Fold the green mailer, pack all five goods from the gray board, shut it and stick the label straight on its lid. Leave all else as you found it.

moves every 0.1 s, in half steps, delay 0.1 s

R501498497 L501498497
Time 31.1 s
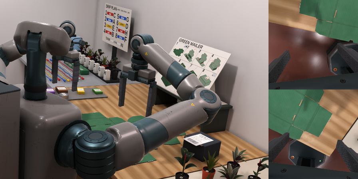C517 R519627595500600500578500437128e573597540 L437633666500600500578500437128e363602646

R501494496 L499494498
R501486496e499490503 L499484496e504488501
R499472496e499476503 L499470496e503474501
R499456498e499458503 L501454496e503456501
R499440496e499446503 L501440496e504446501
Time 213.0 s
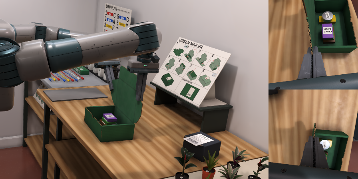C517 R525630637500600500407500464002e517548553 L493641701534579449417500444002e388584727

R490530495500542500500 L487500485500452500500e435484514
R488530495500548500500 L489500485500452500500e443478512
R488528495501550502500e498500507 L491502484500452500500
R486528496501550502500 L490502482501452502500
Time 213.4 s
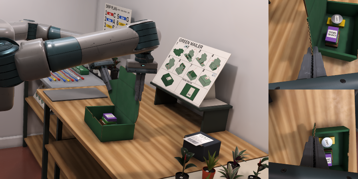C517 R523630636501600500401501485002e517547552 L491641699547579460435501424002e376582730

R486528496501550502500 L490500482499452503500
R487528498499550503500 L492500482499452503500
R487528498499550503500 L494502481499452503500
R487528498499550503500 L494500481499452503500
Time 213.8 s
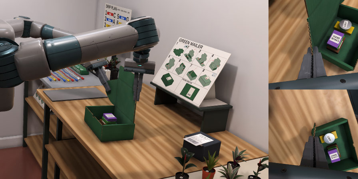C517 R521630636501600501401501512002e516544553 L490641697556578474457501410002e369579731

R487528498498550501500 L496500480499452503500
R487528500498550501500 L496502480499452503500
R487528500499550503500 L498502480501454502500
R488528502499550503500 L498504480500454500500
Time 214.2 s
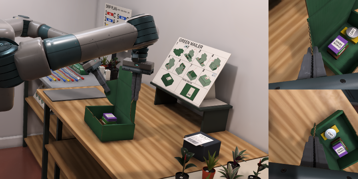C517 R520630637501600501407501537002e516543553 L488641694562578490483501402002e368578731

R487528500500550500500 L497504478501454496500
R485530500501550497500 L497506478502452493500
R481530500503550495500e491490511 L497506478503452491500e543528491
R479528498505550494500e491486511 L499506477501452491500e553528489
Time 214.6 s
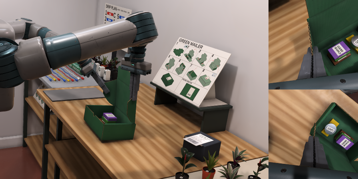C517 R518630637503600502420501560002e515541554 L488642691565576507509502400002e372581730

R479528498505550494500e491486511 L499506477501454489500e563530486
R479528500507550496500e492488513 L502506479499454490500
R481528500507550496500 L502506479500454487500
R482528502507550496500 L498510482503460482500
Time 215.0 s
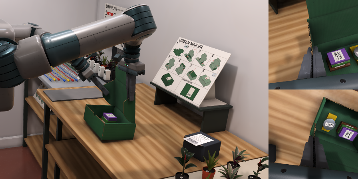C517 R515631638509600504439502580002e513536555 L487643688566571525535501406002e380586728

R482528502509548495500 L495514483505468475500
R479530498513542488500 L489520485510480465500
R473530494515534481500 L483522486513490462500
R467532487516522472500 L479524488516496459500
